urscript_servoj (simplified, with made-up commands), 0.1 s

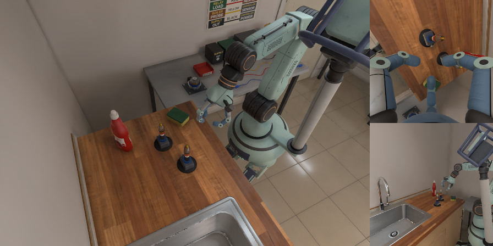R joints 1 -37 122 0 56 59, 300 -5 211, 47 -1 -88, 44 -87 24, 44, tips 0 -30 132, 26 15 132, -27 15 132. Torso joints 143. Base. Camera 693 372 834, -40 -51 -76, -79 62 0
servoj([0.0161, -0.6507, 2.1298, 0.0007, 0.9724, 1.0324])
rq_move(175)
set_thumb([0.000, -0.030, 0.132])
set_index([0.026, 0.015, 0.132])
set_middle([-0.027, 0.015, 0.132])
set_torso([0.143])
set_base([0.000, 0.000, 0.0000])

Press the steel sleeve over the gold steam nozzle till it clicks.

halt
